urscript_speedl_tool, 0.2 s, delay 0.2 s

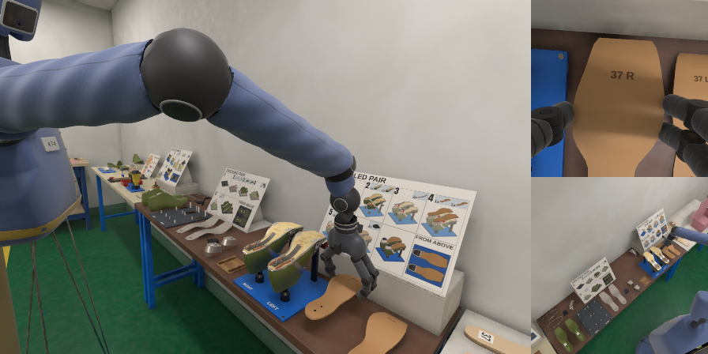R 252 440 690, 15 98 13, 66 0 -75, 82, tips 0 -55 177, 15 51 178, -15 49 178. Base. Camera 537, 1 19 98, 100 -3 0

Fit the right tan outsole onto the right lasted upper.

speedl(in_tool([0.014, -0.057, -0.223, -0.03, 0.14, 0.02]), a=5)
rq_move(142)
set_thumb([0.000, 0.000, 0.000])
set_index([0.000, 0.000, 0.000])
set_middle([0.000, 0.000, 0.000])
set_base([0.000, 0.000, 0.00])
